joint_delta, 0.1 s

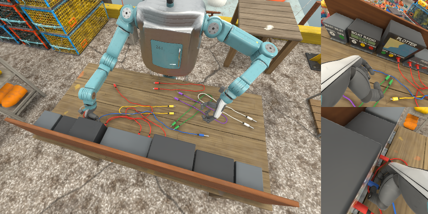R joints 49 22 -22 63 25 -85 110, 629 -311 856, 34 52 -78, -1 -83 -56, 1, tips 17 35 106, 18 57 108, 7 45 63. L joints 27 75 -28 115 85 -53 83, 452 280 981, -1 -83 -56, -74 -37 56, 14, tips 17 -26 106, 17 -68 108, 7 -43 74. Torso joints 328. Base. Camera 869 190 1672, -49 -16 -86, -28 96 -3

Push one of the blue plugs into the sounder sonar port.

R528486495452496518488499t504522486i505478484m500500500 L503496499496499496498501t500500500i500500500m500500500 B500500500
